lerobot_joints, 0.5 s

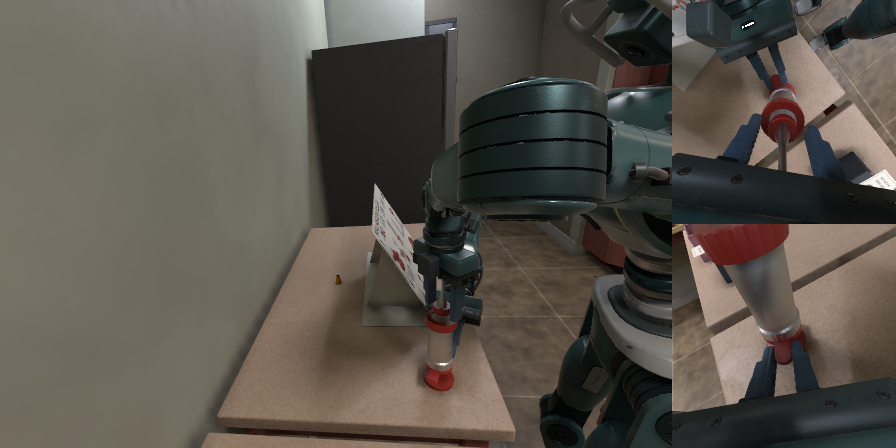R joints 59 19 -106 98 -143 12 20, 342 142 44, 8 85 -52, 99 -10 0, 19. L joints 114 47 -125 129 -87 67 -53, 343 182 180, 0 0 -100, -78 62 0, 53. Torso joints 508. Base. Camera 276 705 555, 43 -83 -36, -90 -42 -10
{"right_j1.pos": 58.6, "right_j2.pos": 19.3, "right_j3.pos": -106.0, "right_j4.pos": 97.6, "right_j5.pos": -142.9, "right_j6.pos": 12.5, "right_j7.pos": 20.1, "right_grip.pos": 17, "left_j1.pos": 114.3, "left_j2.pos": 47.5, "left_j3.pos": -125.0, "left_j4.pos": 128.9, "left_j5.pos": -87.0, "left_j6.pos": 67.0, "left_j7.pos": -52.8, "left_grip.pos": 48, "t1.pos": 507.8, "forward.pos": 0.0, "left.pos": 0.0, "turn_left.pos": 0.0}

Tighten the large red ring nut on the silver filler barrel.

{"right_j1.pos": 58.5, "right_j2.pos": 19.4, "right_j3.pos": -105.9, "right_j4.pos": 97.7, "right_j5.pos": -143.1, "right_j6.pos": 12.4, "right_j7.pos": 20.0, "right_grip.pos": 0, "left_j1.pos": 119.4, "left_j2.pos": 49.5, "left_j3.pos": -120.5, "left_j4.pos": 129.0, "left_j5.pos": -79.0, "left_j6.pos": 72.4, "left_j7.pos": -55.9, "left_grip.pos": 48, "t1.pos": 507.9, "forward.pos": 0.1, "left.pos": -0.2, "turn_left.pos": 0.0}
